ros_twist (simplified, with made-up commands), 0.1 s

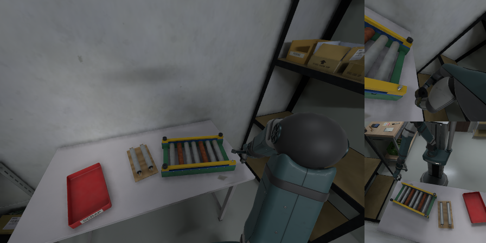R 508 -224 114, 0 0 -100, 88 -48 0, 12, tips 15 29 124, 16 65 125, 6 45 63. Base. Head -5 37. Camera 27 165 760, 80 -8 -60, -9 -100 0

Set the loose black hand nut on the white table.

twist: {linear: {x: -0.019, y: -0.063, z: -0.172}, angular: {x: 0.00, y: 0.02, z: -0.10}}
gripper: {position: 0.000}
thumb: {thumb_x: 0.000, thumb_y: 0.000, thumb_z: 0.000}
index: {index_x: 0.000, index_y: 0.000, index_z: 0.000}
middle: {middle_x: 0.000, middle_y: 0.000, middle_z: 0.000}
cmd_vel: {linear: {x: 0.000, y: 0.000}, angular: {z: 0.00}}
head: {pan: 0.00, tilt: 0.00}
